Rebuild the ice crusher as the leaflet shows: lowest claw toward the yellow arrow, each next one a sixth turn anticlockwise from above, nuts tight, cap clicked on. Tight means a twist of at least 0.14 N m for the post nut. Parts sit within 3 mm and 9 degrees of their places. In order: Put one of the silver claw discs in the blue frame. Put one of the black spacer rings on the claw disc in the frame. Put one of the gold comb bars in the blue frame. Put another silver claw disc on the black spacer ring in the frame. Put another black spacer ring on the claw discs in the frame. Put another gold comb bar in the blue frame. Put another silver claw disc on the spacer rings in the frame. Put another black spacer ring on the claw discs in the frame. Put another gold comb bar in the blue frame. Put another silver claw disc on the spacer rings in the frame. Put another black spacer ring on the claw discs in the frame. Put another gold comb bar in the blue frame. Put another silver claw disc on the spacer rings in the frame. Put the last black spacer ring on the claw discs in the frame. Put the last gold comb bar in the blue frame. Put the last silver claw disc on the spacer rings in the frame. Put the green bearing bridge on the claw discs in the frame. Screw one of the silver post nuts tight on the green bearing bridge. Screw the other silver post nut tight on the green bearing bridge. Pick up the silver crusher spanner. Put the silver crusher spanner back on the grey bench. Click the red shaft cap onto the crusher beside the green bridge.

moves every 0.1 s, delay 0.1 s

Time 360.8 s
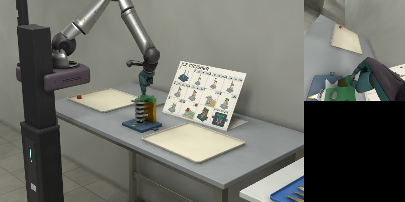C517 R491659816500600500477500597000t515536624i516558625m507544568r490540560l479540554e459535814

R499499500500508500500t502520493i503482493m500500497r500501497l500500498
R499499500500529500500t502519493i502483493m500500497l500500498
R498499500500549499500t502518494i500484494m500500497r500501498l500501498
R499499500500561499500t503517494i502486495m500501498r500501498
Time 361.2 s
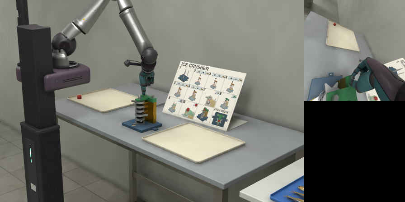C517 R491659816500600500505500600001t515535624i516557625m507544564r490541557l479541552e456532813

R499499499500563499500t503516494i502487495
R499499499500561500500t503515495i502489496m500501499r499501499
R499499499500558500500t502513495i501491496r499501499
R499499499500554500500t502513496
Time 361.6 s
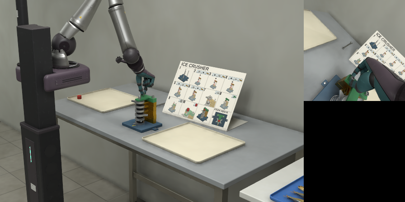C517 R491659816500600500572500569001t515535624i516557625m507545563r490542556l478541551e448526813

R498500499500551500500t503514495i502490496
R498499500499549500500t503518494i503486495
R499499500499548500500t503523491i503480492
R499499500499549500500t503523491i503479491e470509567
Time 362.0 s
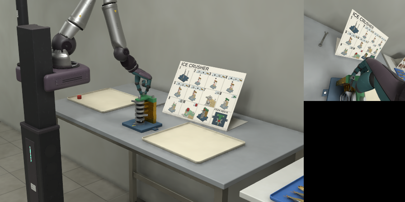C517 R491659816499600500599501515001t515536624i516559625m507545563r490543556l478541551e442524826

R499500499499551499500t503521491
R499500499499553499500t503520492i504480492
R499500500499555499500t504518493i498481492
R500499501499558500500t506517494i496482492
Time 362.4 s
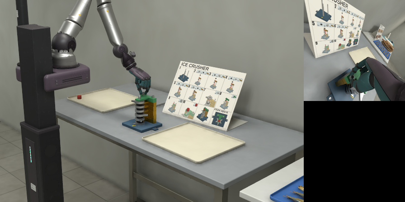C517 R491660816499600500583501445000t514537623i520558625m507545563r490543556l478541551e428533853

R500499501499561500500t507516494i497483493e448581587
R500499502499563499500t505516494i500485494
R500499501499564499500t502515495i501486495
R500499501499564500500t500514495i502487495
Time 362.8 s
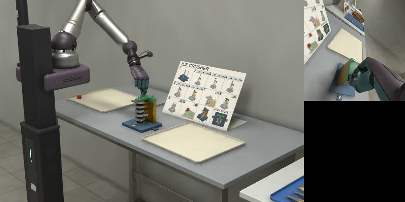C517 R491659816500600500530500405001t518536624i516559625m507545563r490543556l478541551e415560879

R501499500500564500500t500513495
R500499499500564501500t500512496i502487495
R500499499500565501500i503486495
R500499499500565501500t501514495i503484494
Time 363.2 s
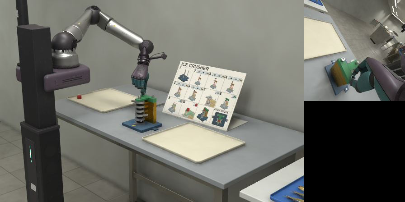C517 R491659817501600500453500412001t517536624i516559625m507545563r490543556l478541551e428573879

R500499499501565501500t501515494i503483493e555512476
R499499499501564500500t501516494
R499499499501564500500
R499499499501565500500t502519493i503482493
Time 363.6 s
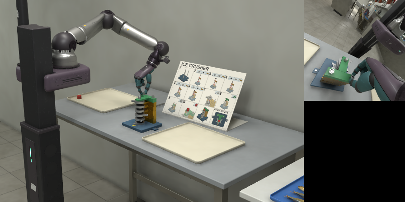C517 R491660817501600500404501471001t517536624i516558625m507545563r490543556l478541551e446576871

R499499499501561500500t502520492i503481492e535497471
R499499499501543501500t502521492i503480492
hold
Rt502520492i502481492
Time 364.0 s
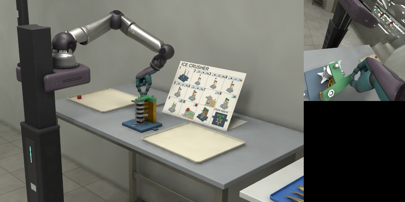C517 R491659817500600500404500528001t516536624i519558625m507545563r490543556l478541551e456575863

Rt502519493i500482492
Rt502518494i500484493
Rt502513496i502488496
R499499500500498499500t500505499i501496499
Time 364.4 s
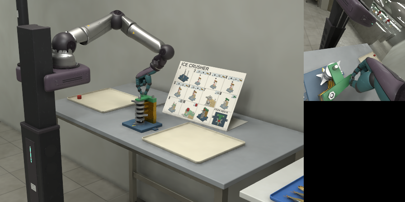C517 R491659817500600500404500528001t516535624i516558625m507545563r490543556l478541551e456575863

R499499500500496499500t500499500i501501500
R499498499500496500500t500497500i501503500
R499498499500494500500t500495500i500505500
R499498499500477500500t499494499i499507500m500499505r500500503l500500503
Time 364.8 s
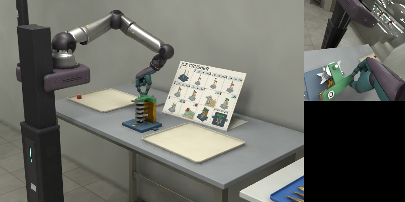C517 R491659817500600500403500524006t516532624i517561625m507545563r490543556l478541551e455575863

R499498500500456500500t499495500i499505500m500499506r500499504l500499503e477505521
R499497500500441500500i499503500m500500506r500498507l501498506
R499497500500435500500t499499500m499500503r500499504
R499497499499434500500m499500502r500501504l500500503
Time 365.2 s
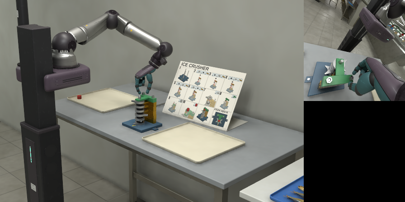C517 R491658817500600501411501454013t515527624i516566625m506544569r490541562l479539557e445575871

R499498499499434500500m500500502r500500502l500500502e446494528
R499499499499434500500m500500502r500500502
R499499498500433500500m500500502
R499499498500433500500m500500502r500499501l501500501
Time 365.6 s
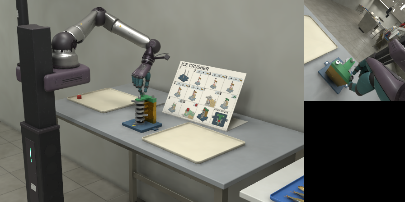C517 R491658817499600501462500407013t515527624i516566625m506544571r490541565l478539559e426571880

R500499498500433499500m500500502r500499501e454469502
R500499498499434499500m500500502
R500499498499434499500m500500502r500500501
R499500497499436499500
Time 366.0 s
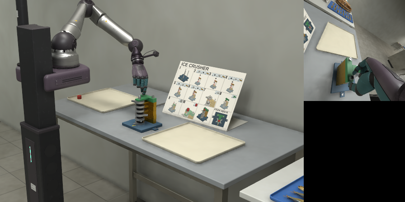C517 R491658817499600500542501409013t515527624i516566625m506544574r490540566l479539559e414557877

R499500497500438499500
R500500497500443499500
R501498499501447499500e552440404
R501497500501449499500
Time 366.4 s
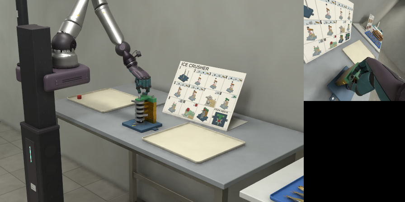C517 R491659816498600499591501459013t515527624i516566625m506544574r490540566l479539559e429531850

R500497501502450499500
R500498501502451499500
R500498500502452499500e526491430
R500499500501452500500
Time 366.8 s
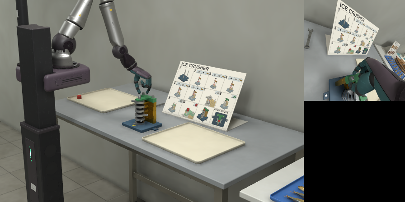C517 R491658816500600499598500519013t515527624i516566625m506544574r490540566l479539559e441523822

R499499499501452500500
R499499499501452500500e515504457
R499500498501452500500
R499500498501447501500
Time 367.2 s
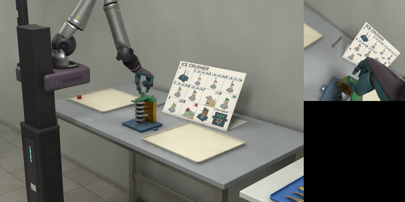C517 R492658817501600499571499570013t515527624i516566625m506544574r490540566l479539559e446524806

R498501498500442501500
R498501498500438502500
R498501497499438501500
R498502497499451501500
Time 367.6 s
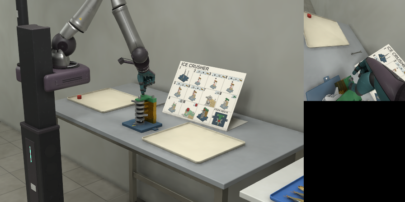C517 R491658817501600500496500600013t515527624i516566625m506544574r490540566l479539559e454529805

R498504498500468501500
R499504499500485501500
hold
hold
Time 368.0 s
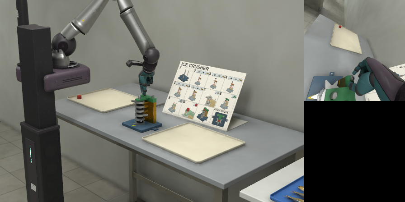C517 R491659816500600500476500597013t515527624i516566625m506544574r490540566l479539559e458533806

hold
Rt500504500i500496500
hold
Rt500504500i500496500
Rt500503500i500496500
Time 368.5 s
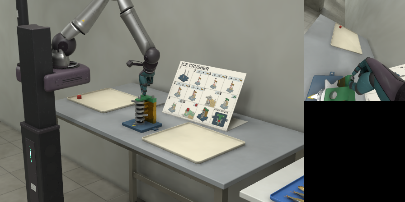C517 R491659817500600500477500597007t515531624i516562625m506544574r490540566l479539559e458533806

Rt500503500i500496500
Rt500503500i500496500
Rt500501500i500498500
Rt501512496i502487495m500500498r500500498l500500499
Rt502524491i504477490m500500497r500500497l500500497
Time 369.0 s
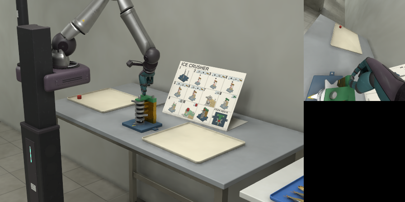C517 R491659817500600500477500597003t515533624i516559626m506544574r490540566l479539559e458533806

Rt503526489i505475488m500500497
Ri504475488m500500497r500500497
Rt505524490i502476489m500500497r500500497l501501498
Rt506523491i504478490m500500497l501501498
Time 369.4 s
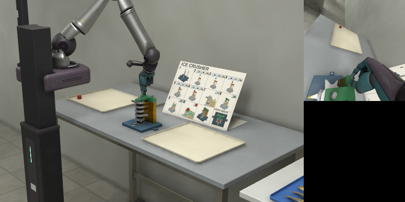C517 R491659816500600500477500597000t513535623i516557625m506544570r490540562l479539557e458533806

Rt506521492i504480491m500500497r500500497l501501498
R499499499500502500500t504518493i503483493m500500497l500500498
R499500499500520500500t504516494i503485494m500500497r500501497l500500498
R499500499500541500500t503514495i502487495m500500497l500500498
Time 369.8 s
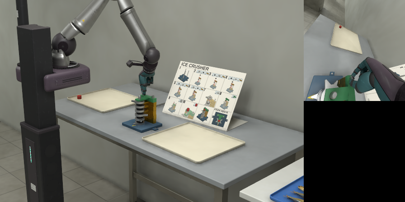C517 R491659817500600500478500598001t515535624i516557625m507544567r490540559l479540554e458533806

R499499499500557499500m500500497r500501498l500501498
R499499500500562499500r500501498
R499499500500560500500t503515495m500501498l500501499
R498499500500555500500t503517494i503486494r500501499
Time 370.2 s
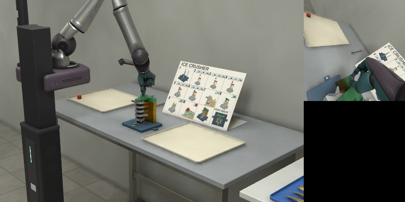C517 R492659816500600500544500590001t515534624i516557625m507544564r490542557l478541552e450526804

R498499500500549500500t503518494i503485494r499501499
R498499499500545500500i503484494
R498500500500543500500t504519493i502483493
R498500500499543499500r500501500
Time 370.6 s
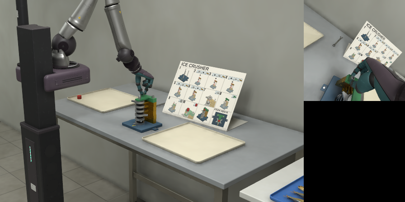C517 R491659816499600500587500549001t514535624i517558625m507545563r490543556l478542551e446523810

R498499500499543499500t505517494i502483493
R498499500499544499500t505516495i503484494
R499500500499545500500
R499500500499545500500t504514495i503485494
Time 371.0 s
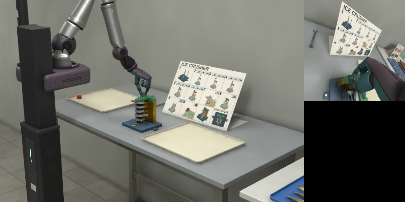C517 R491660816499600500599501490001t516536624i516558625m507545563r490543556l478542551e439525830

R499500500499545500500t503512496i502486495
R499501500499545500500
R499500501499546500500t501512496e443567600
R500500502499549499500
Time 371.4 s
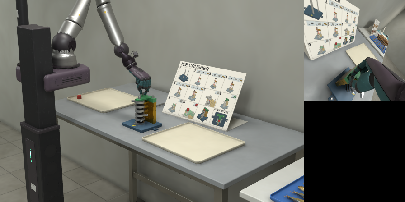C517 R491660816499600501583501444001t518536624i517558625m507545563r490543556l478542551e423538861

R500500502499553499500
R500500502499558499500
R501500501499562500500
R501500501499564501500
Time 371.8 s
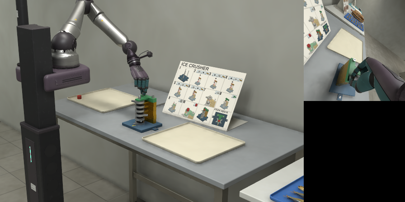C517 R490660816500600501530501405001t517536624i516559625m507545563r490543556l478542551e414568882

R501500500499564501500
R501500500499564501500
R501500500500564501500t500511496i501487495
R501500499500564501500
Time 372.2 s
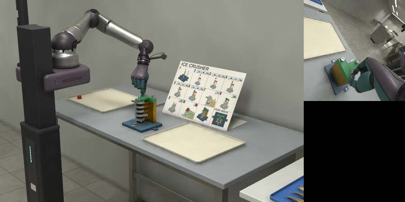C517 R491660817501600500453500412001t517536624i516558625m507545563r490543556l478542551e430578880

R500500499501564501500e556507473
R500500499501564501500t500513496i502486495
R500500499501564500500t501515495i503484494
R500500499500564500500t501517494i503483494e540499470
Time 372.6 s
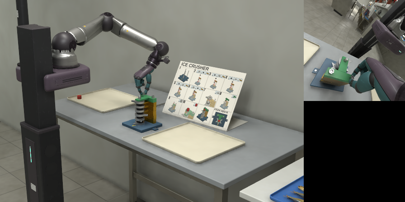C517 R491660817500600500404500471001t516535624i516557625m507545563r490543556l478542551e448579870

R500500499500559500500e532490471
R500500499501540500500t502517494i502484494
R500500499501519500500t503516494i502486494
Rt503514496i502487495
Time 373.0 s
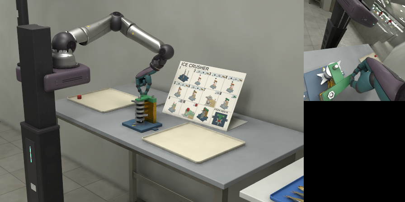C517 R491660817500600500406500535001t515535624i516557625m507545563r490543556l478542551e456576863

Rt503512496i502488496
hold
Rt501509497i501492497
R499500499500498500500t500503499i500497499
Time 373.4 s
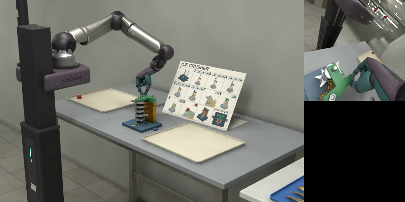C517 R491660817500600500406500535001t516535624i516557625m507545563r490543556l478542551e456576863

R499500499500496500500t500499500i500501500
R499499499t500497500i500503500
R499498499500492500500t500495500i499506500m500500501
R499498499500474499500t500493500i499508500m500500502r500500503l500500503
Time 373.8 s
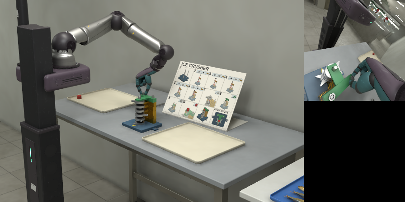C517 R491659817500600500405500530006t515531624i516561625m507545563r490543556l478542551e456576863

R499497500500454499500t500496500i499506500m500499507r500498506l501498505e476502521
R499497500500440500500i500503500m500499504r500496505l500499503
R499497500499435500500m499499507r500498505l501498505e458503531
R499498499499433500500m499500505r500501503
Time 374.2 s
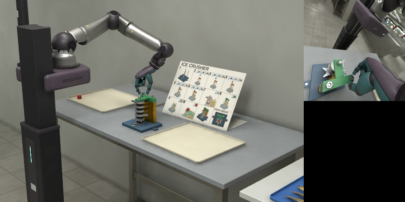C517 R491659817500600501403500477013t515527624i515567625m507544568r490540562l478540555e446577871

R499498499500433500500m500500505r500501503
R499499499500433500500r500500502l500500502e443492525
R499499499499433500500m500500502
R499500498499433500500r500499501
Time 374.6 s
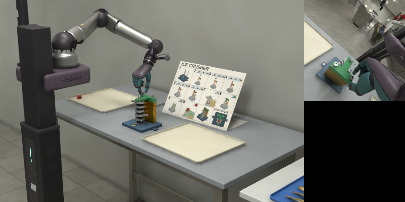C517 R491659817500600501450501413013t515527624i515567625m507544573r490541565l479539559e427574880

R499499498499433500500
R499500498499433500500
R499499498500434499500
R499500497500436499500
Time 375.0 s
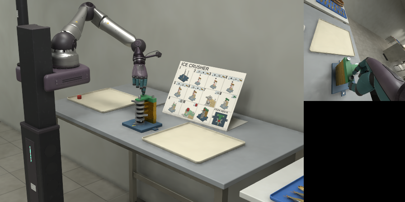C517 R491659817499600501530501405013t515527624i515567625m506543574r490540566l478539560e414559878

R499500496500440499500
R500500497499444499500
R501498499500447499500e551438409
R501498500501449499500
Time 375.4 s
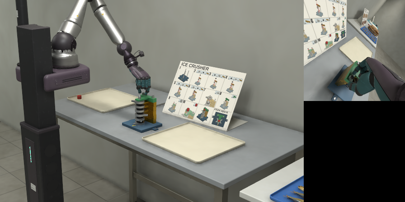C517 R491659816498600499586501449013t515527624i515567625m506543574r490540566l478539560e428532852

R500498502502450499500
R500498501502450499500
R499498500502450499500
R499498499502450500500e522495434
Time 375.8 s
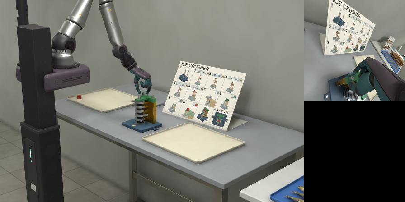C517 R491659816500600498600500508013t515527624i515567625m506543574r490540566l478539560e441523824

R499499499501451500500
R499500499501451501500
R499500499501449501500e518509472
R499500498501444501500
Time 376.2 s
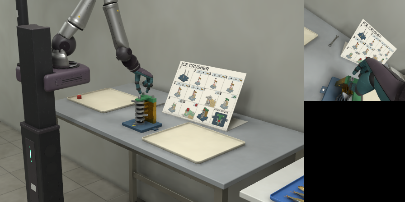C517 R492658817501600500571499570013t515527624i515567625m506543574r490540566l478539560e447524808

R498501498500439501500
R498501497500436501500
R498503496499442501500
R498504497499459501500
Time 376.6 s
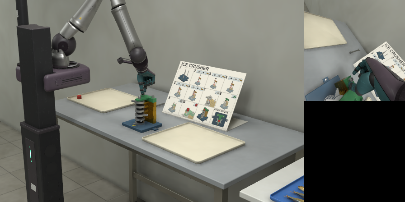C517 R491658817501600500513499599013t515527624i515567625m506543574r490540566l478539560e455530807

R499505498499477501500
R499503499500491501500
R499501499
hold
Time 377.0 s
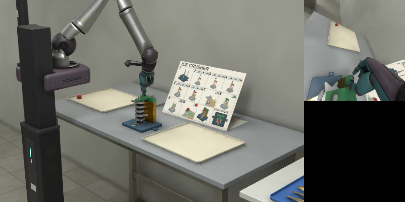C517 R491660816500600500484500599013t515527624i515567625m506543574r490540566l478539560e458533808

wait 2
Rt500504500i500496500
hold
Rt500504500i500495500
Rt500504500i500495500
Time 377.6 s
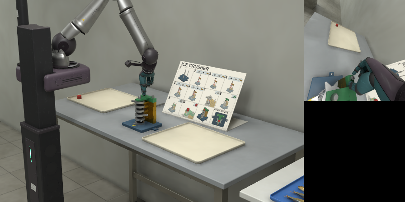C517 R491660816500600500484500599007t515531624i515563625m506543574r490540566l478539560e458533808

Ri500495500
Rt499503500
Rt500502499i501497499
Rt501512496i502487495m500500498r500500498l501500498
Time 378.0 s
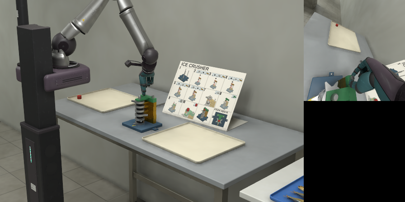C517 R491660817500600500484500599002t515534624i516558625m506544574r490540565l479539559e458533808

Rt502521492i504479491m500500497r500500497
Rt503526489i505475488m500500497l501500497
Rt503527488i505474487m500500497r500500497
Rm500500497r500500497l501500497
Rt505525489i505475488m500500497
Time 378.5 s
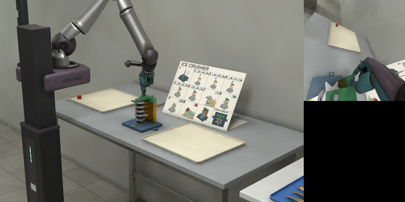C517 R491660816500600500484500599000t514535623i516557625m506544569r490540561l479539556e458533808

Rt504523490i504477489m500500497r500500497l500500498
Rt504522491i504478490m500500497l500500498
Rt503520492i503480491m500500497r500501497l500500498
R499499500500509500500t504519493i502481492m500500497l500501498
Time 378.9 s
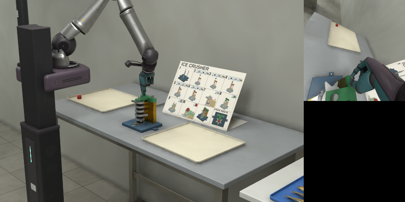C517 R491660816500600500484500599000t514536623i519557625m506544566r490540559l479539553e458533808

R498499500500530500500t504518494m500500497
R498499499500549500500t507517494i497483492m500501498r500501499l500501499
R499499499500559499500t508516494i498485493l500501499
R499499499500560499500t508516494i498486494m500501499r499501499
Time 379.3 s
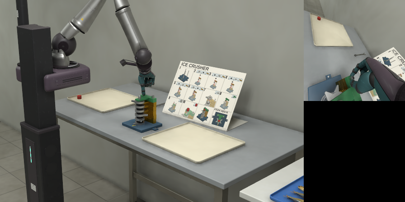C517 R492660816500600500531500595001t513535624i520556625m506545563r490541557l478541552e453529807

R498499499500556500500t508516495i499487495r499501499l500501499
R498500499500551500500t506518494i501486495
R498500499500546500500i502485494r500502499
R498499500500544500500t502516494i502485494
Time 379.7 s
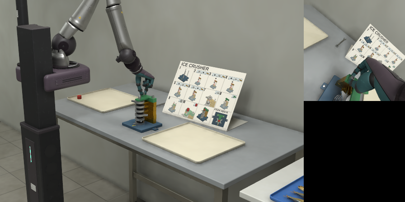C517 R491660816500600500583500556001t518535624i516557625m506545563r490542556l478542551e447524809

R498500501499543500500t502514495i503486495
R498500501499543500500i502487495
R498500500499544500500t502513496
R498500500499545500500e472512571
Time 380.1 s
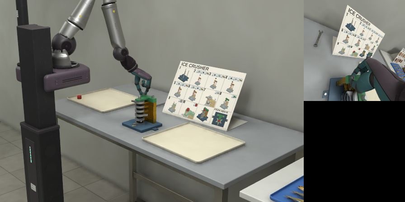C517 R491660816500600500600500506001t517535624i516558625m506545563r490543556l478542551e442524825

R498501499499547500500
R498501500499547500500
R498501500499548500500
R498501500499549500500
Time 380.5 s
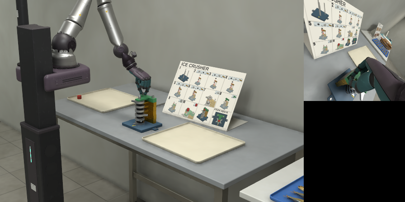C517 R491660816499600500587501450001t518535624i516558625m506545563r490543556l478542551e428533853

R499501501499551500500e444587592
R500500502499554500500t500514495i502486495
R500500502499558500500
R500500501499561500500
